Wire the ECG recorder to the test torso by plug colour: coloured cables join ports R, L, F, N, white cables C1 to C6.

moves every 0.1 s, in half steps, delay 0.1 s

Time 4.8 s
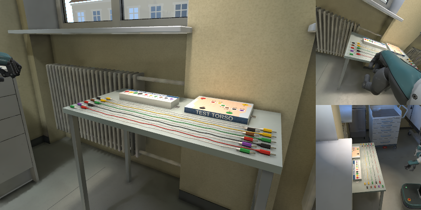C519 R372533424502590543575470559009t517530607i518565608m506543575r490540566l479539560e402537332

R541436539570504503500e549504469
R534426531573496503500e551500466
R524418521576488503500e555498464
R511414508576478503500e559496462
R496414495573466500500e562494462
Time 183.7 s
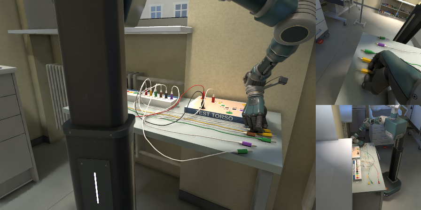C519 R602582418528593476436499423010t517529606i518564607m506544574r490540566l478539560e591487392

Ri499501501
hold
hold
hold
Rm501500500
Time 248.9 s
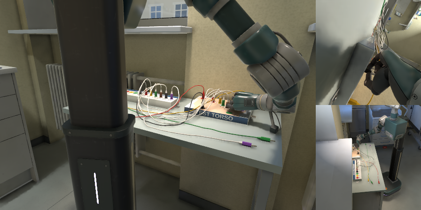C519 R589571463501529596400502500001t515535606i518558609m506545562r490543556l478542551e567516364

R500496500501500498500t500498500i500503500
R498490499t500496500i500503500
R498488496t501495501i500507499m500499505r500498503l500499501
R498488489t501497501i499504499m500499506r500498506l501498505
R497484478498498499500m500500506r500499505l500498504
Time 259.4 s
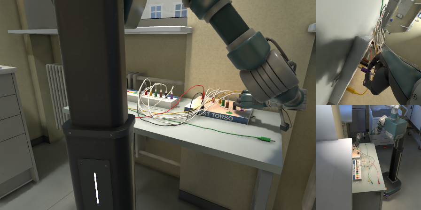C519 R596566459502527596400506500001t518535606i519557607m507545563r490543555l478542550e564519364

Rt502514493i503487492
Rt502516491i503485490
R498502499t503522486i505480485
R498506499t503523485i505479484
R498510499499500502500t503524484i505477483
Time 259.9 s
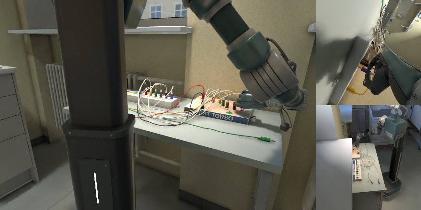C519 R596566459502527596400506500001t518536606i518557608m507545563r490543555l478542550e564519364

R498516499t504524484
R497522498
R498522496
R496526495497500500500
R498528496
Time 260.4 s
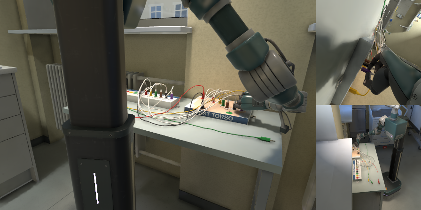C519 R596568459501526596400505500000t516536606i518557608m507545563r490543555l478542550e564520366

R498526496
R497520498
hold
hold
R500502503500500500500
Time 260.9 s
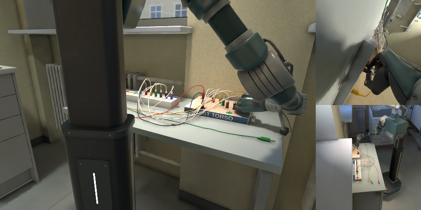C519 R596570459501527596400505500000t515536606i518558609m507545563r490543555l478542550e564520367

hold
hold
hold
hold
R497500500500500500500
hold
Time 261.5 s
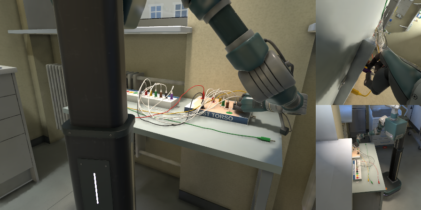C519 R596570459501527596400504500000t516536606i519558608m507545563r490543555l478542550e564520367

hold
hold
R497498500
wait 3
R497508498498500499500t504521486i504480485
R497516498t502509495i502490495
Rt500499500i500500501
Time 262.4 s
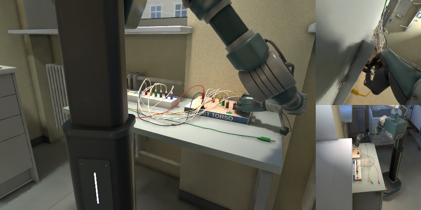C519 R596570459501527596400504500000t516536606i519557609m507545563r490543555l478542550e564520367

R497512498i500501500
R498502499t501498500i499502499
R498492499t501498500i500503499
R498490496t500495500i499505500
R498488489t501496500i499506500m500499505r500499502l500499501
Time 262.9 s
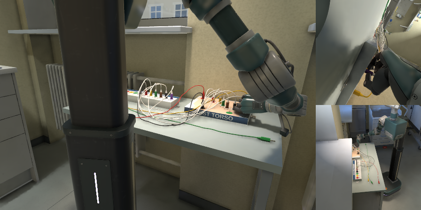C519 R596571458501528596400504500004t516533606i519560608m507545563r490543555l478542550e564520366

R499484479500500497500m500500506r500498506l500499504
R499478464495498496500i499501499m500500506r500496506l501498507
R498468450486494492500m500500506r500498506
R498458440475488486500m500499505r500500504l500500502
R499454436463482476500r500501503l500500502
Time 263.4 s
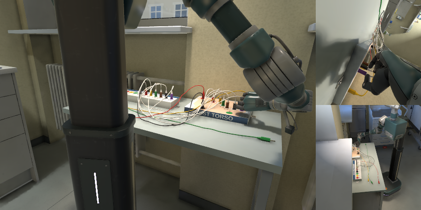C519 R596565451500534594400508497009t517530606i518565608m507544572r490540563l479540557e566513355

R499460436453476472500t501500500r500500502l501499502
R497476438444472468500r500500502l501499502e556406470
R496492439438470465500e557408491
R496502442435468463500
R494508445435468463500e553428526
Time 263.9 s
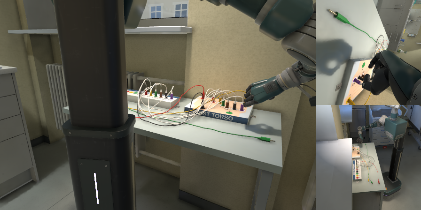C519 R595560435495568573407524471009t518530606i518565608m507543574r490540566l479539559e576494347

R492512444434468462500e540456533
R492514444434470462500e533474543
R492514444434468462500e541462559
R490516447435468463500
R492518451443472466500
